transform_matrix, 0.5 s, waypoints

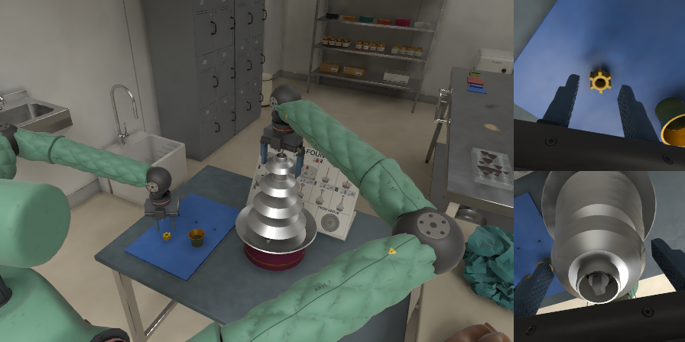R 767 -166 349, 0 0 -100, -12 -99 0, 110. L 614 198 55, 0 0 -100, 51 -86 0, 44. Base. Camera -51 -490 885, 76 37 -54, 46 -89 3
right matrix: 0.993 -0.116 0.002 0.767 -0.116 -0.993 -0.002 -0.166 0.002 0.002 -1.000 0.349; gripper: 0.110
left matrix: 0.861 0.508 -0.003 0.614 0.508 -0.861 0.000 0.198 -0.003 -0.001 -1.000 0.055; gripper: 0.044
base: 0.000 0.000 0.000

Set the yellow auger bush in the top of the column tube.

right matrix: 0.993 -0.116 0.003 0.763 -0.116 -0.993 -0.003 -0.168 0.003 0.003 -1.000 0.405
left matrix: 0.699 0.715 -0.002 0.612 0.715 -0.699 0.004 0.195 0.001 -0.004 -1.000 0.035
base: 0.000 0.000 -0.001
